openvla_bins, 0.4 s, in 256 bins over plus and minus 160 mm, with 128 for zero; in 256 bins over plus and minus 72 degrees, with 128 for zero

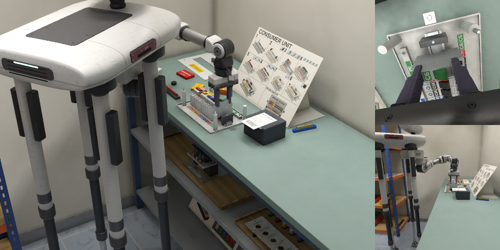R 141 -92 2126, 3 87 49, -86 27 -43, 44. Base. Camera 1077, -3 -87 -50

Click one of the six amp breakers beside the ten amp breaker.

129 146 139 128 128 128 81 128 128 128
